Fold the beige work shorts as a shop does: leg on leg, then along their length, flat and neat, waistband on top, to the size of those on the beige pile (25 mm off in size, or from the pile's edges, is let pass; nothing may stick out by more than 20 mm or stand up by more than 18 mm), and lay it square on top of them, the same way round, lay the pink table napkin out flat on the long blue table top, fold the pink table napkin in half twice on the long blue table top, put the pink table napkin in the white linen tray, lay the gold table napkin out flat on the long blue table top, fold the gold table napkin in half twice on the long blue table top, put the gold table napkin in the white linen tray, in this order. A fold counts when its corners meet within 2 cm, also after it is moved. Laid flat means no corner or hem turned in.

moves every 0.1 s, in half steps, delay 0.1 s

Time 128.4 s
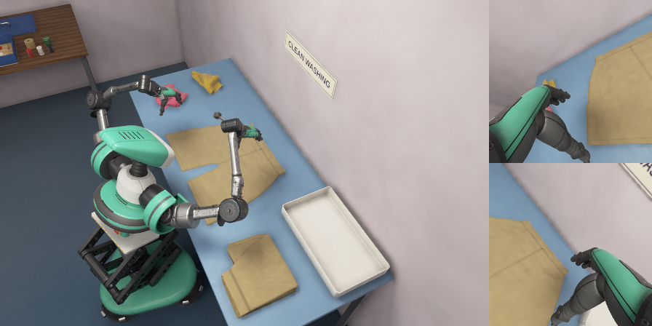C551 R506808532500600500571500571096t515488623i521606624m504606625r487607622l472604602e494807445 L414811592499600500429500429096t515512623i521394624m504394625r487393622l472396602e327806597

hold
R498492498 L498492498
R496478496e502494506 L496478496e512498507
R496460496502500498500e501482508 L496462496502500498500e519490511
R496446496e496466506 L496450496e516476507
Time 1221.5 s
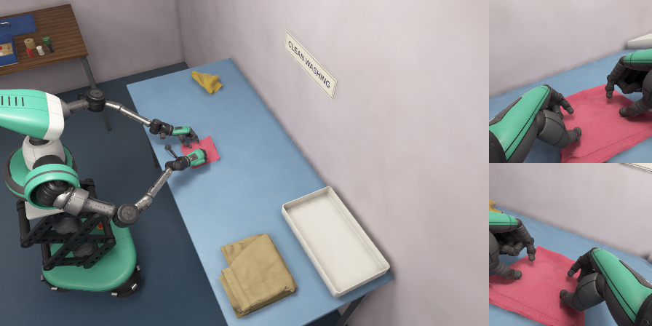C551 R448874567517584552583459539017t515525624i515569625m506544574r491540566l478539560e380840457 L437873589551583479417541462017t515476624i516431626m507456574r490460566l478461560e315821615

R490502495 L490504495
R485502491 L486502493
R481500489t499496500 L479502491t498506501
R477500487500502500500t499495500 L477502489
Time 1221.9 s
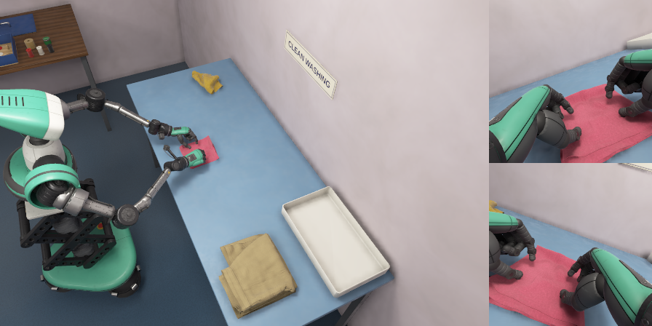C551 R446874566517583552583459539016t515526624i515569625m506544574r491540566l478539560e379841455 L435873588551583479417541462016t515475624i516431626m507456574r490460566l478461560e313821616

R475502488 L475502490
R475502488t499496501 L473504488
R475500488 L473504488
R475500488 L473502488
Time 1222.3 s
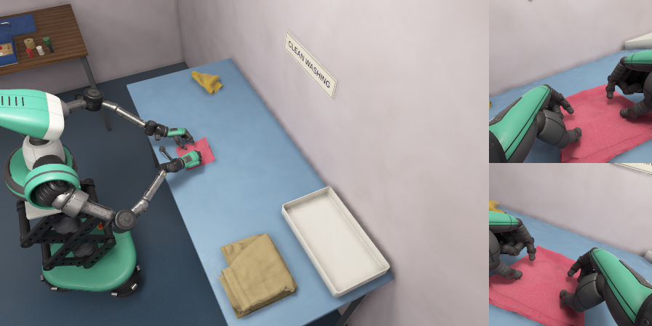C551 R441874563517583552583459538017t515525624i515569625m506544574r491540566l478539560e377844451 L430873586551583479417541461017t515476625i516431626m507456574r490460566l478461560e309822618

R475502488 L473502490
R475502488 L473502488
R473500488 L475504488t498504501
R473500488 L475502488
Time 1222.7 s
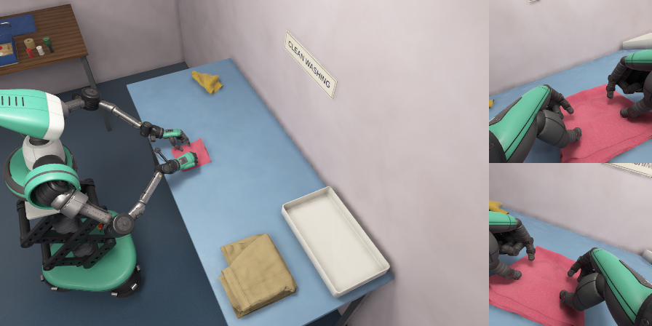C551 R436874561517583552583459538017t515525625i515569625m506544574r491540566l478539560e375845447 L425873583551583479417541462017t515476625i516431626m507456574r490460566l478461560e305823620

R475500488 L473502490
R475500488 L473502490t499505500
R475502488 L473502488
R475502488 L473502488
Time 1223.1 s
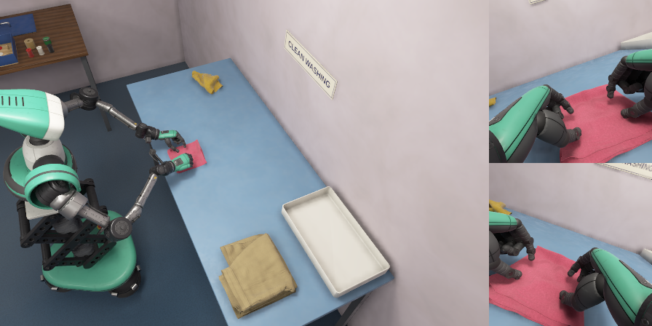C551 R430873558517584552583459538018t515524625i515569625m506544574r491540566l478539560e373847443 L420873581551583479417541461017t515476625i516431626m507456574r490460566l478461560e302824622

R473500488 L475502488t499504500
R475500488 L475502488
R475502488t500498500 L473502488t499503500
R475500490 L473502488t500503500
